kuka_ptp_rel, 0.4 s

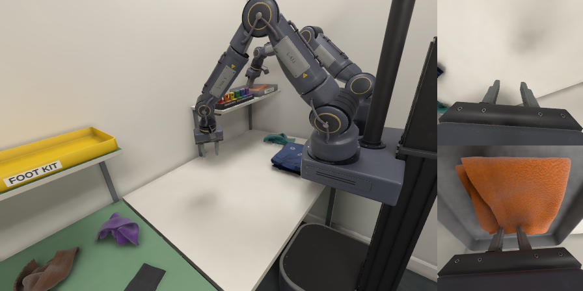R joints -6 47 -24 50 3 57 -12, 709 -308 357, 43 0 -91, 0 100 0, 27. L joints 0 33 -29 102 18 35 -78, 478 333 193, 20 -16 -97, 63 78 0, 44. Torso joints 551. Base. Camera -83 854 563, 64 -65 -41, -74 -66 -9

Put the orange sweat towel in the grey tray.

R: PTP_REL {A1 0.14, A2 0.29, A3 0.05, A4 -0.06, A5 0.03, A6 -0.10, A7 -0.01}
R: GRIP(23.8)
